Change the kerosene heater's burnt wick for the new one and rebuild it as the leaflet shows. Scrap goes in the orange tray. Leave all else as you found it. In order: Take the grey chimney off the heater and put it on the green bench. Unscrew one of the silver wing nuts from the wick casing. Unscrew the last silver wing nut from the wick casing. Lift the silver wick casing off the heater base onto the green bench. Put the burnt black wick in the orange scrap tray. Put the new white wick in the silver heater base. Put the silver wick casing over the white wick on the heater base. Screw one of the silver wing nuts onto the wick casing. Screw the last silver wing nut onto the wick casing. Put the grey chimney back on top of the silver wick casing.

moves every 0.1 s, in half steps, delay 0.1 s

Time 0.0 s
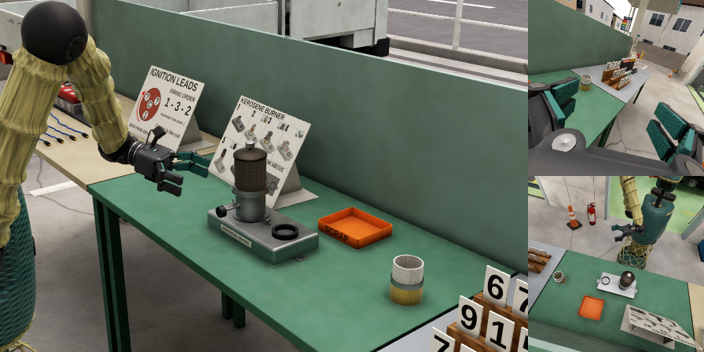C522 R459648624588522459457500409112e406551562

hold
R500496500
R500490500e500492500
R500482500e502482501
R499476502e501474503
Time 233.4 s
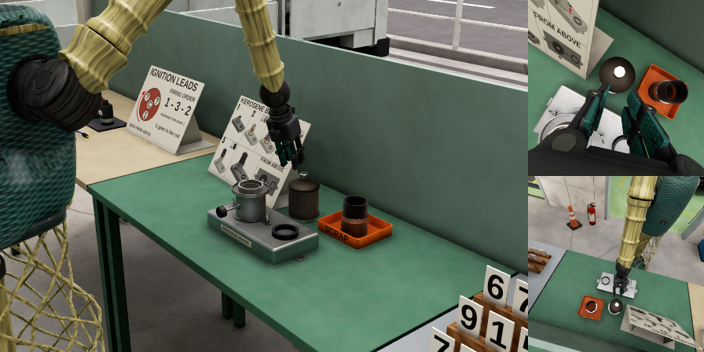C522 R521672721524593527576499435043e472509668

R509500529507516492500
R504500512503506497500
R501500504
hold
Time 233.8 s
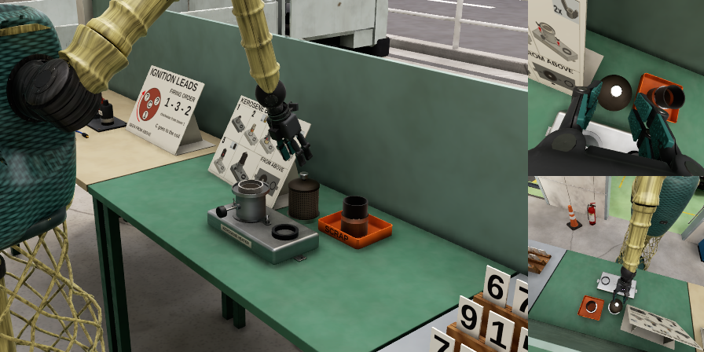C522 R524672728533590528566499425056e471511672

hold
R506518506500500500492
R513540511
R518558515502498501500
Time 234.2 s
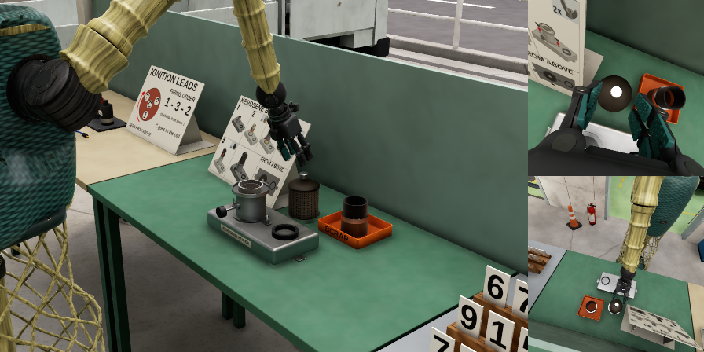C522 R524673728533590528566499425056e473512672

R521564518
R519554513
R511536512e519534511
R502516507
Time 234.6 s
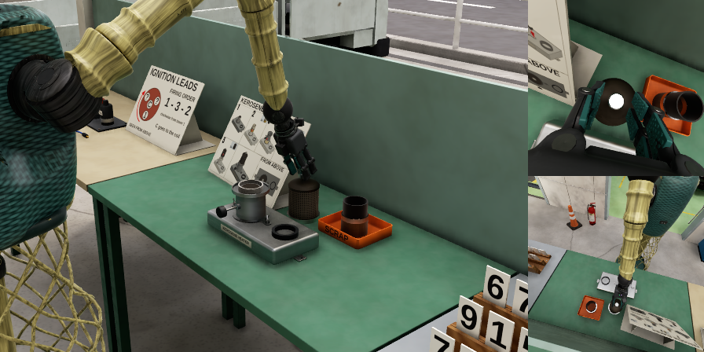C522 R529686731533590529566500425048e482524673

R499502502
hold
R501500498500500500460
R498500499500500500460
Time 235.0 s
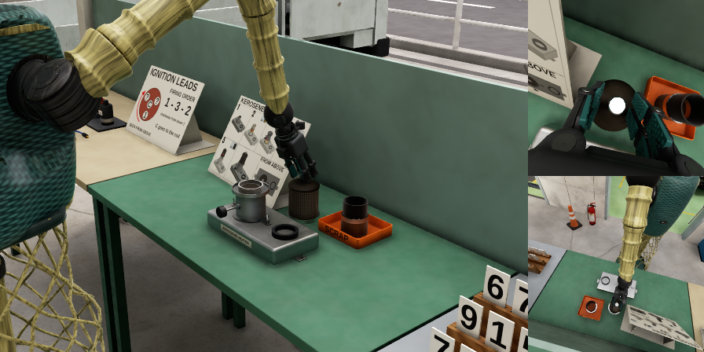C522 R529688732533590529566500425048e483526674

R497500501500500500460
R497498501500500500473
R500498500
hold
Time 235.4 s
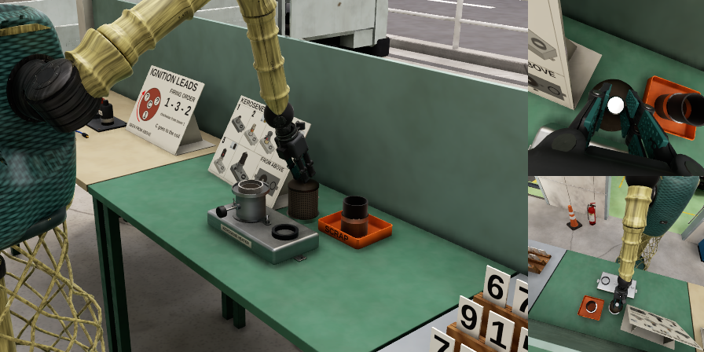C522 R529688732533590529566500425027e483526674

hold
hold
R498476499
R496448499
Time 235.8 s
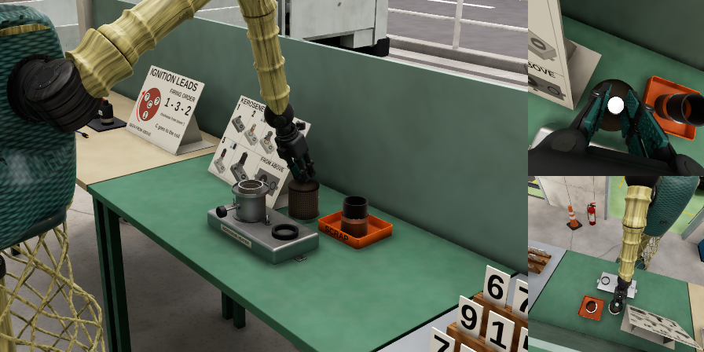C522 R529688732533590529566500425027e482525674

R491416497
R483394494
R473386486501498498500
R464390481
